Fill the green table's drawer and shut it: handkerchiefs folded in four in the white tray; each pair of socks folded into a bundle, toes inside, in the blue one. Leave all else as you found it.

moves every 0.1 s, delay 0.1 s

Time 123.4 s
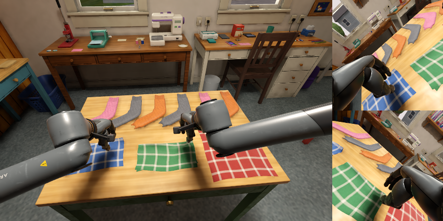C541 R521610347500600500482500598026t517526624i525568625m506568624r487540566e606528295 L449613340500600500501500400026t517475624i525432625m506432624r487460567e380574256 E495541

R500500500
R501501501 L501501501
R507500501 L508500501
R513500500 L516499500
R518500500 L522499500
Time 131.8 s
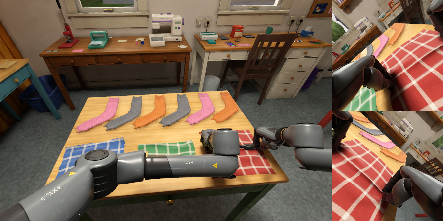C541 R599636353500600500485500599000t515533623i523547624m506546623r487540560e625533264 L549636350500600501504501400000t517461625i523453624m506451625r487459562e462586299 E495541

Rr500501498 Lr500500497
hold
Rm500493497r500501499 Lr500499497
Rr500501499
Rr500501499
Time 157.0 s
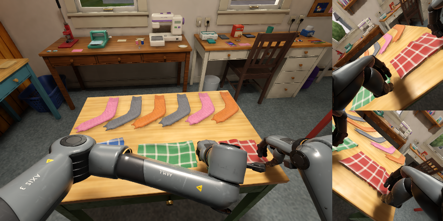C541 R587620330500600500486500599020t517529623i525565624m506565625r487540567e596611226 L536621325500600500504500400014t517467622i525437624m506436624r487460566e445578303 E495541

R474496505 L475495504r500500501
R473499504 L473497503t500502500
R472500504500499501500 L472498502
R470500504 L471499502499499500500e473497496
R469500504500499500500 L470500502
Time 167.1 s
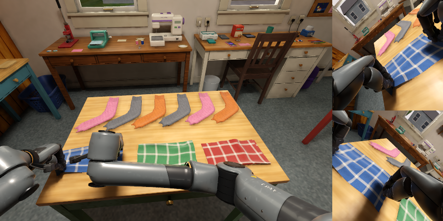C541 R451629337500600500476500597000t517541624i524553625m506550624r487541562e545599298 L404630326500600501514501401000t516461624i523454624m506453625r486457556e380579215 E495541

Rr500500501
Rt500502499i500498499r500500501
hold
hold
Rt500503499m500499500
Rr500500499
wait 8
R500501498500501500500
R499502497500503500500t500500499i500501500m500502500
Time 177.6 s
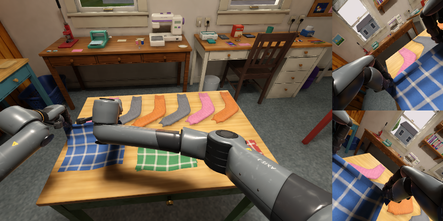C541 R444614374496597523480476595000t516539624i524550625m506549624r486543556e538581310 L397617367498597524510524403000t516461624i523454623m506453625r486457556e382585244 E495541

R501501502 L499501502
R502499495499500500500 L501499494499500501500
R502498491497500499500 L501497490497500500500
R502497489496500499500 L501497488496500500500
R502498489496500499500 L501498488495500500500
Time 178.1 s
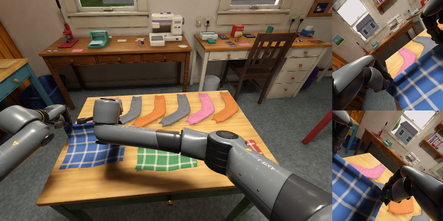C541 R445614373496598521480479596000t516539624i524550625m506549624r486543556e538581310 L398617365498598522510522403000t516461624i523454623m506453625r486457556e382584244 E495541

R503498488495500499500 L502498487495500500500e494489495
R503498488495500499500 L502498487495500500500
R502499487495500499500 L502499486494500500500
R502499486494500499500e502499501 L501500485494500499500
R502500486494500498500 L501500485494500499500
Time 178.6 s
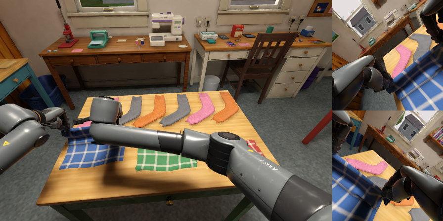C541 R446614366497599512480488597000t516539624i524550625m506549624r486543556e540582310 L399616358499599513510513401000t516461624i523454623m506453625r486457556e379579241 E495541

R502500487494500498500 L502501486493500500500
R502502487493500499500 L502503486493500500500
R502506486493500499500 L501506486492500499500
R502509487493500498500 L501509486492500499500
R502511488493500498500 L502511487492500500500
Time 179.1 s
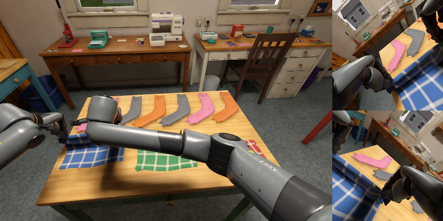C541 R447616358500600500480500598000t516539624i524551625m506549624r486543556e539583309 L400618351500600500510500401000t516461624i523454623m506453625r486457556e378576239 E495541

R502512488493500498500 L502513487492500500500
R502512488493500499500 L502513487492500499500
R503512488492500499500 L501513487493500499500
R502511487493499498500 L501511487493500500500
R502509488494499498500 L501510487493500500500
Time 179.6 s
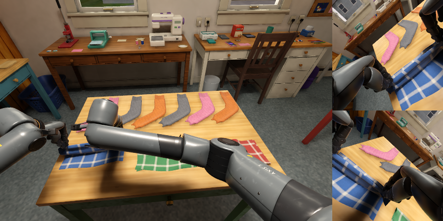C541 R448622352502599488480513597000t516539624i524551625m506549624r486543556e539586307 L401624344502599488510488401000t516461624i523454624m506453625r486457556e378576239 E495541

R502508489494500499500 L502509488493500500500
R502508489493500499500 L502508488493500499500
R502508489494500499500 L501507489494500499500
R502507490495500499500 L501507489495500500500
R502506490495500499500 L501507490495500500500
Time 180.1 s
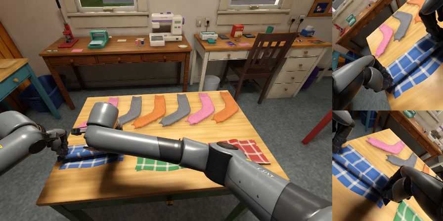C541 R449627345505597477480524595000t516539624i524551625m506549624r486543556e539588306 L402629338503597477510477403000t516461624i523454624m506453625r486457556e377575238 E495541

R502505491495500499500e500500500 L501506491495500500500
R502505493496500499500 L501505492495500500500
R501504494497500499500 L501504493496500500500
R501502496
hold
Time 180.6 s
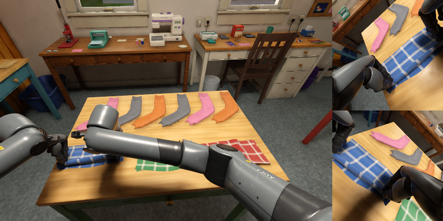C541 R450629341506595470480531593000t516539624i524551625m506549624r486543556e539589305 L402632333503595469510469405000t516461624i523454623m506453625r486457556e377575238 E495541

R501500500
hold
R500499501
R500497503501500500500 L499497502501500500500
R500494506502500500500 L499494505502500500500
R500492509503500501500 L499492508503500500500
R500491510504500501500 L499491510504500501500
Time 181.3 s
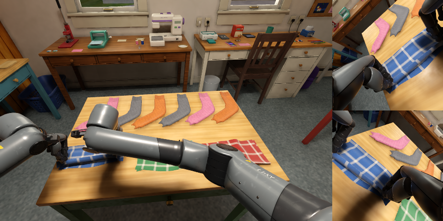C541 R450628342506596471480529594000t516539624i524551625m506549624r486543556e538588306 L402630335503596471510471405000t516461624i523454623m506453625r486457556e377574239 E495541

R499490511505500501500 L498490511505500501500
R499489512505500501500 L498490511505500500500
R499490513505500501500 L498489511505500500500
R499490513505500501500 L498489512505500501500
R500491514506500501500 L498490513506500501500
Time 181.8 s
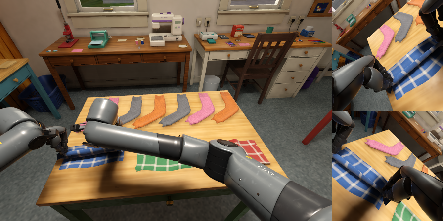C541 R449623348504598478480522595000t516539624i524551625m506549624r486543556e538586307 L401626340503598478510478403000t516461624i523454623m506453625r486457556e377575240 E495541

R499491515506500501500 L498492514506500501500
R499492515507500501500 L498492514507500501500
R499492514508500501500 L498492514508500501500
R499492514509500502500 L498492514509500501500
R499492515510500502500 L498493513509500501500
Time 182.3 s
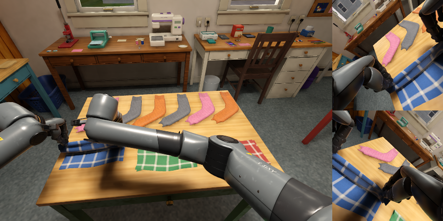C541 R448619356502600491480509597000t516539624i524550625m506549624r486543556e538583308 L400621349501600491510491401000t516461624i523454623m506453625r486457556e378576242 E495541

R499494515510500502500 L498494513509500501500
R499496515509500502500 L497495514509500501500
R498497514509500502500 L497497514509500501500
R499499514509500501500 L498500513509500500500
R499502513508500501500 L498503512508500500500
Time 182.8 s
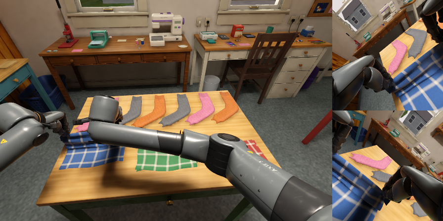C541 R446616364498600507479493598000t516539624i524550625m506549624r486543556e539583309 L399618357499600507510507401000t516461624i523454623m506453625r486457556e380580242 E495541

R499505513507500502500e502499502 L497505511507500501500
R499508512507500502500 L498508511507500501500
R500510512506500501500 L498510511506500501500
R500511510506500501500 L498511510506500501500
R499511509505500501500 L498511509505500501500
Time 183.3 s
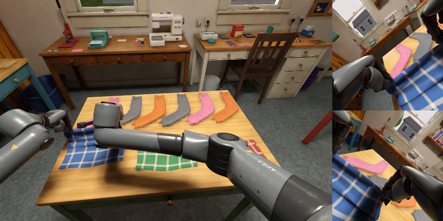C541 R445620371496598518480481596000t516539624i524550625m506549624r486543556e539583309 L398622364498598519510519402000t516461624i523454623m506453625r486457556e382585242 E495541

R500511508505500501500 L498511507505500500500
R500510507504500501500 L498509506504500500500
R500506504 L499506503
hold
R501499501501500500500 L500500500
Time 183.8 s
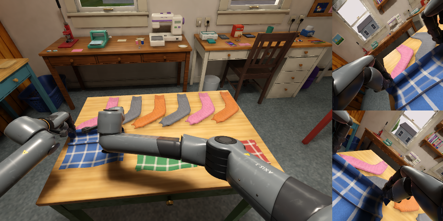C541 R445624374495597524480475595000t516539624i524550625m506549624r486543556e539584308 L398626367498597525510525404000t516461624i523454623m506453625r486457556e384589243 E495541

L500500500501500500500
R501500500
hold
hold
R500499503 L499499502
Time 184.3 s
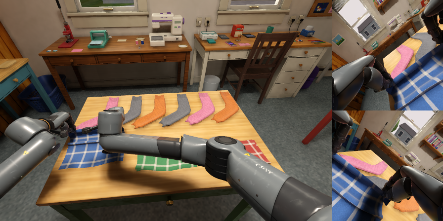C541 R445624374495597525480475595000t516539624i524550625m506549624r486543556e539584308 L398626367498597526510526404000t516461624i523454623m506453625r486457556e385589242 E495541

R500499506501500500500 L499500505
R500500508 L498500507501500501500
R500501509502500500500 L498500508
R499500510 L498500509502499500500
R499500511502500501500 L498500510
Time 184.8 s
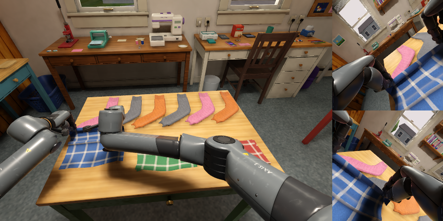C541 R445624377495596526480474594000t516539624i524550625m506549624r486543556e537584308 L397626370497596527509527404000t516461624i523454623m506453625r486457556e385590245 E495541

R499500511502500501500 L497500510501500500500
R500500511502500500500 L497499511502500501500
R500500510502500500500 L498500510
R500500509 L498500509501500500500
R500500508 L498500507501500500500
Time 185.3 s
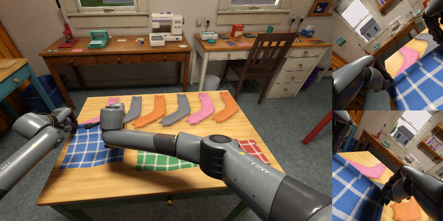C541 R444625383494596529480471594000t516539624i524550625m506549624r486543556e534582308 L396627376497596529510530405000t516461624i523454623m506453625r486457556e387591250 E495541

R500499507501500500500 L498500506
R500499505
R501500502501500500500 L499499501501500500500
hold
hold
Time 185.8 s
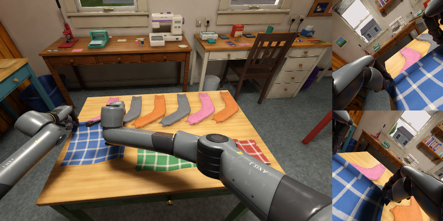C541 R443625385494595529480470593000t516539624i524550625m506549624r486543556e533582307 L396627378497595531510531405000t516461624i523454623m506453625r486457556e388592251 E495541

R501499501
hold
R501498498499500500500 L499499497499500500500
R501497495 L500497494498500500500
R502496494498500499500 L501495493497500500500e494492497
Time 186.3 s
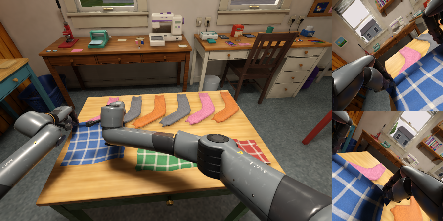C541 R443624384494596529480471594000t516539624i524550625m506549624r486543556e533582307 L396627377498595530510530405000t516461624i523454623m506453625r486457556e388592251 E495541

R503495493497500499500 L501495492497500500500e494491497
R502495492496500499500 L501496491496500500500
R502495492496500499500 L501496490496500500500
R502495491496500499500e505496504 L501495490496500500500
R503495490496500499500e506497504 L501495489495500500500
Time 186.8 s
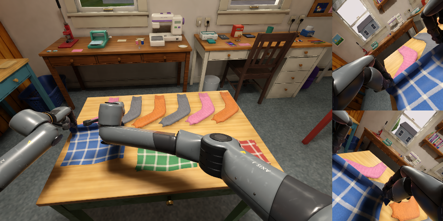C541 R444622380495597522480477595000t516539624i524550625m506549624r486543556e536581309 L397624372498597524510524403000t515461624i523454623m506453625r486457556e385588249 E495541

R502494489495500499500 L501495488495500500500
R503494488494500499500 L501494488494499500500
R502494488494500499500 L501494487493499499500
R502495488494500498500 L502494487493500499500
R502495488494500498500 L502495486493500500500
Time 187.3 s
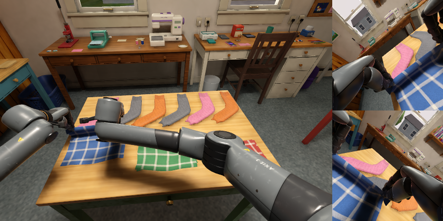C541 R445619373497599512480488597000t516539624i524550625m506549624r486543556e537581309 L398621365499599513510513401000t515461624i523454623m506453625r486457556e382583247 E495541

R502495487493499499500 L501496486493500500500
R503498487493500499500 L501498487493500499500
R502500487493500498500 L502501487493500499500
R502504488493500498500 L502503487492500500500
R502506488493500499500 L501506487492500500500
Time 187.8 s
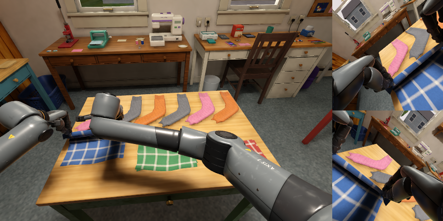C541 R446619366500600501479499598000t516539624i524550625m506549624r486543556e537581309 L399621359500600502510502401000t515461624i523454623m506453625r486457556e380580246 E495541

R502508488493500499500 L501508488493500499500
R502509488493500498500 L501509487493500499500
R502509489494500498500 L501509488493500500500
R502509489494500499500 L501509488493500500500
R502508490494500499500 L502508489493500500500
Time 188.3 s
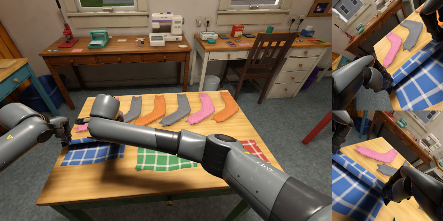C541 R447623360502599489480511597000t516539624i524550625m506549624r486543556e537583308 L400625352501599490510490401000t515461624i523454623m506453625r486457556e380578245 E495541

R502507490494500498500 L502507490493500499500
R502506491494500498500 L501506491494500499500
R501506491494499499500 L501506491494500500500
R501506492494500499500 L501506491494500500500
R502506493495500499500 L501505492494500499500
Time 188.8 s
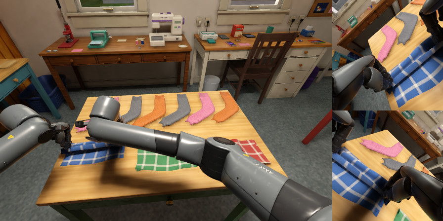C541 R448627354505597477480524595000t516540624i524550625m506549624r486543556e536584307 L401629346502597478510477403000t515461624i523454623m506453625r486457556e379578246 E495541

R502505494496500499500 L501505492495500499500
R501504494496500499500 L500505493496501500500
R501504494496500499500 L500505494496501500500
R501504495497500500500e501499501 L500504495496500500500
R501502498498500500500
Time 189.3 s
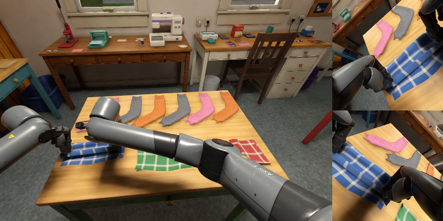C541 R449629351506595471481530593000t516540624i524551625m506549624r486543556e535585306 L401631343503596471509470405000t515461624i523454623m506453625r486457556e379578246 E495541

hold
R501500500
hold
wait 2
R501500499499500500500 L500500498499500500500
R501500497498500499500 L501500496498500500500
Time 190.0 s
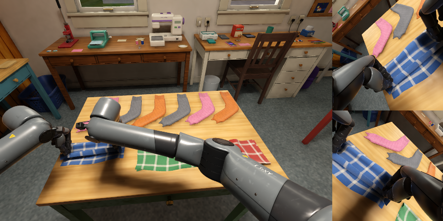C541 R449630350506595469481532593000t516540624i524551625m506549624r486543556e535585307 L401632342503595469510469405000t515461624i523454623m506453625r486457556e379578246 E495541

R501500497497500499500 L501500495497500500500
R501500497497500500500 L500500495496500500500
R501501497497500500500 L500501496496500500500
R501501498496500499500 L500501497496500500500
R501501499496499499500 L500502498496500500500
